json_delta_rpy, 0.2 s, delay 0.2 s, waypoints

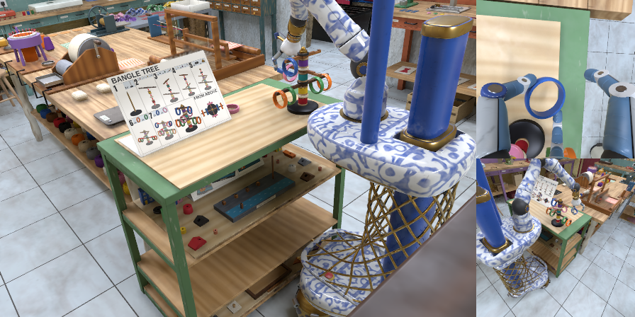R 582 -167 981, 38 -6 -92, -44 -89 -12, 87, tips 0 -43 146, 51 29 147, -43 30 146. Base. Camera -625 1105 1560, 67 -53 -51, -65 -75 -7

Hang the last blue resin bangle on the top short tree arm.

{"arm": {"position": {"x": -27.6, "y": -18.2, "z": 19.8}, "rotation": {"roll": 9.0, "pitch": 1.4, "yaw": -2.2}, "grip": 0.51, "thumb": {"thumb_x": 0.0, "thumb_y": 8.3, "thumb_z": -1.3}, "index": {"index_x": -0.2, "index_y": -0.2, "index_z": 0.0}, "middle": {"middle_x": 7.8, "middle_y": -9.6, "middle_z": -0.6}}, "base": {"forward": 0.0, "left": -0.1, "turn_left": 0.0}}
